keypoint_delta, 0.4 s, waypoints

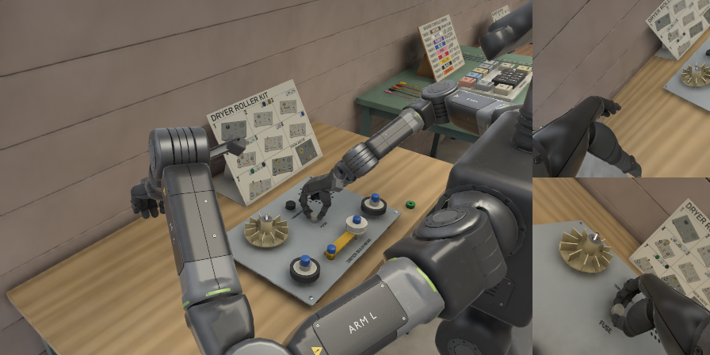R 131 725 983, -2 100 -1, -87 -1 49, 15, tips 15 30 124, 24 59 126, 6 61 124, -10 43 56, -22 42 51. L -166 469 605, 0 100 0, 58 0 -82, 96, tips 15 12 123, 21 -106 124, 4 -106 125, -13 -107 122, -28 -104 102. Base. Camera 774, 0 52 85, 100 1 0

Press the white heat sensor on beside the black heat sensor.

R502516499487499507513500492t503527490i497486495m499490496r500500500l500500500 L501499499 B500500500
